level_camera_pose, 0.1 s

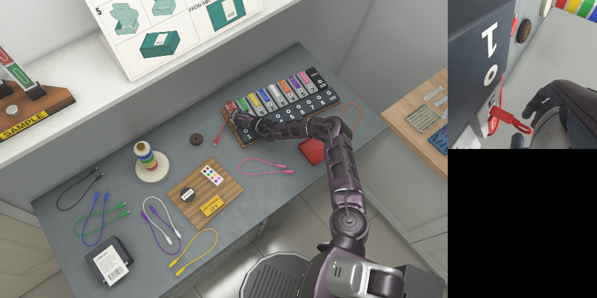R 39 1175 719, -19 37 91, -98 0 -20, 11, tips 14 23 90, 14 57 91, 5 36 62, -8 34 55, -18 32 49. Base. Camera 1261, -2 91 42, 100 2 0
R510794430481537591402500480011t500500500i500500500m500500500r500500500l500500500 B500500500

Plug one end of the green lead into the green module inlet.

R510793429481537591402500480011
